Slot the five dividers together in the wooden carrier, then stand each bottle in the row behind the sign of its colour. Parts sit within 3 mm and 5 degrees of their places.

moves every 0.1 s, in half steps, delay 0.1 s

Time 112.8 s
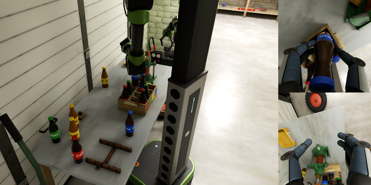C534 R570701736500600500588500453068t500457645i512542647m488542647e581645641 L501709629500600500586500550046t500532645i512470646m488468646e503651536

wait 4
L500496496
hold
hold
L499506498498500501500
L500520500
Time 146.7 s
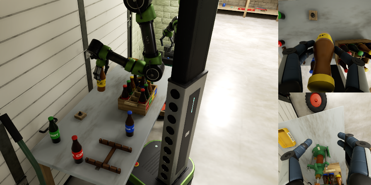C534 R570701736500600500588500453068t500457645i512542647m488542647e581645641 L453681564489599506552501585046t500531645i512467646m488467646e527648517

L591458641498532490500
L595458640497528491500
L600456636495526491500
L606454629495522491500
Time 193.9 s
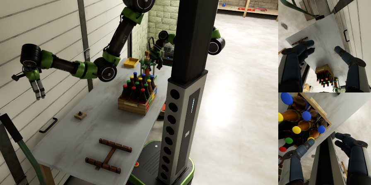C534 R538694616501600501587499549054t500464645i512535647m488535647e625633577 L386659476500600500436500577054t500536646i512465647m488465647e465638502

R530484495500498500500
hold
hold
R501500502
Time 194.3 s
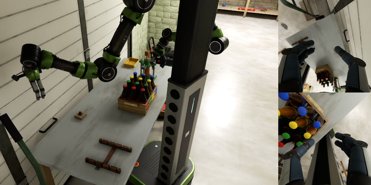C534 R542692615501600501587499550054t500464645i512535647m488535647e626631573 L386659475500600500436500577054t500536646i512465647m488465647e465638502

hold
hold
hold
hold
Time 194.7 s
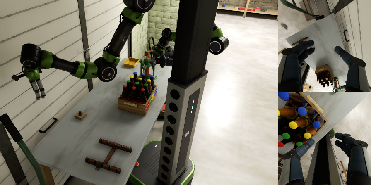C534 R542692615501600501587498550054t500464645i512535647m488535647e626631574 L386659476500600500436500577054t500536646i512465647m488465647e465638502

hold
R503500501
hold
hold
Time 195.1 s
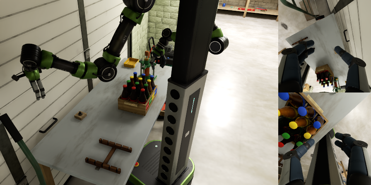C534 R542692615501600501587498550054t500464645i512535647m488535647e626631574 L386659476500600500436500577054t500536646i512465647m488465647e465638502

hold
hold
hold
hold
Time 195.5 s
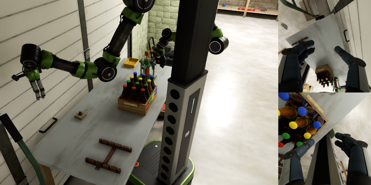C534 R542692615501600501587498550054t500464645i512535647m488535647e626631573 L386659476500600500436500577054t500536646i512465647m488465647e465638502

done
